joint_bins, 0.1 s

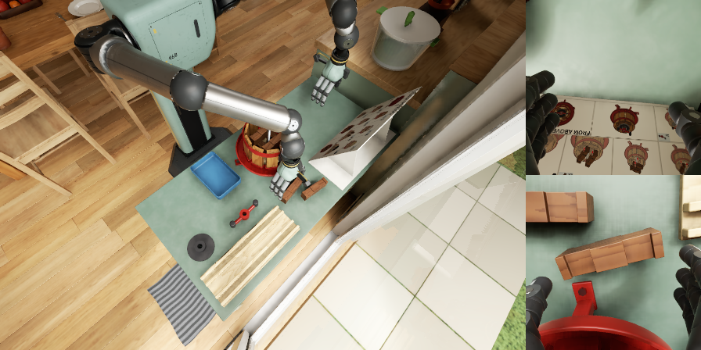R joints 97 -10 -129 45 -60 28 -114, 682 5 61, 10 1 -100, -7 -100 -1, 121, tips 0 -70 145, 23 69 147, 0 68 146, -23 69 146. L joints 130 47 -136 97 -72 23 45, 544 361 194, 0 0 -100, -2 100 0, 108, tips 0 64 145, 23 -62 146, 0 -62 147, -23 -62 146. Torso joints 658. Base. Camera 883 -359 912, -31 33 -89, 70 71 2

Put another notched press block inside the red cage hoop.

128 128 128 128 128 128 128 244 128 128 128 128 128 128 128 128 128 128 128 128 128 128 128 128 128 128 128 219 128 128 128 128 128 128 128 128 128 128 128 128 128 128 128 128
